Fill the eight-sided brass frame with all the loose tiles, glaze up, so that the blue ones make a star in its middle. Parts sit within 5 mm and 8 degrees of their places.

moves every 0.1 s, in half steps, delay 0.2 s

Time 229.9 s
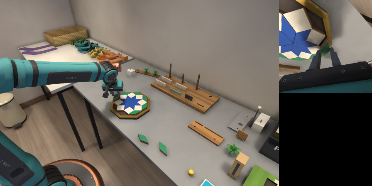C536 R459647445503591540400500506028

hold
hold
R500498498
R500498496
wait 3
R500506500
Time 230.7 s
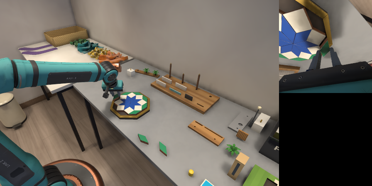C536 R459647445502591541400500506028

R502514500
R504516498
R504512496
R502510496
R500510498
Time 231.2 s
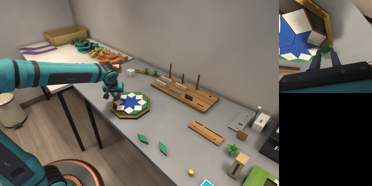C536 R459649445502591540400500506028

hold
hold
hold
R498498498500500500510
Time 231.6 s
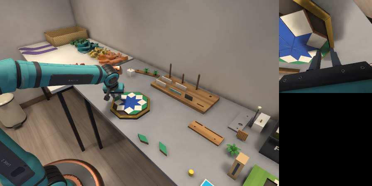C536 R460651445502591541400500506028

R498498498500500500508
hold
hold
R500496496500498500503
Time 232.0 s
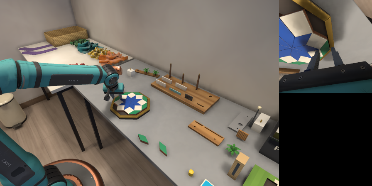C536 R460651445502591540400500506036

R507486485498496500500
R516476469494494500500
R530476438490490501500
R544484410486488501500
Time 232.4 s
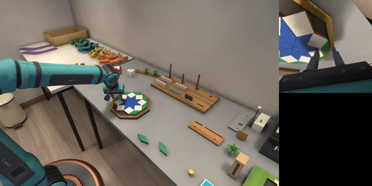C536 R460650444502592540400500504039

R554494388484484499500
R559500381482484498500
R559504381480484498500
R561504382480484499500
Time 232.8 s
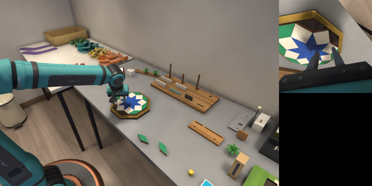C536 R468648429499594533400500497039

R561504382480484499500
R560504381482484498500
R560504380482484496500
R559504379480484495500
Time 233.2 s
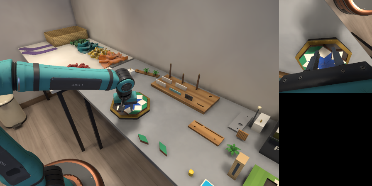C536 R478649409497597523401500487039

R560504378481484495500
R559506379480484496500
R557508385480484496500
R551512397481484493500
